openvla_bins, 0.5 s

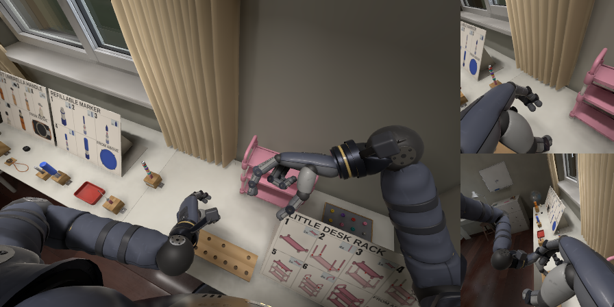R 71 89 392, -56 81 15, -71 -57 42, 51, tips 15 14 125, 24 80 125, 6 79 125, -10 40 66, -21 39 60. L -58 164 624, 49 23 84, 54 68 -50, 50, tips 15 -14 124, 24 -79 125, 7 -79 125, -10 -40 66, -21 -39 59. Base. Camera 846, 0 -60 -80

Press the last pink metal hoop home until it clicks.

121 130 119 123 126 133 134 128 128 128 128 128 128 128 128 128 128 128 128 128 128 128 128 128 128 128 128 128 134 128 128 128 128 128 128 128 128 128 128 128 128 128 128 128 128 128 128
